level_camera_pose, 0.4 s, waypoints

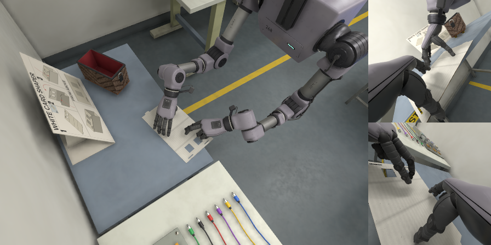R -33 916 501, -3 99 -13, -26 -13 -96, 96, tips 15 -14 122, 26 105 124, 5 106 125, -16 106 122, -40 102 103. L 97 918 458, -44 90 -4, 89 44 8, 96, tips 15 12 123, 26 -105 124, 5 -106 125, -11 -40 66, -27 -37 60. Base. Camera 935, 3 87 48, 100 -4 0
R492729375497599487474487404096t500500500i500500500m500500500r500500500l500500500 L524730364456590496589544508096t500500500i500500500m500500500r500500500l500500500 B500500500

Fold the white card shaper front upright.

R492730376497599487474486404088t501506501 Lr500501501
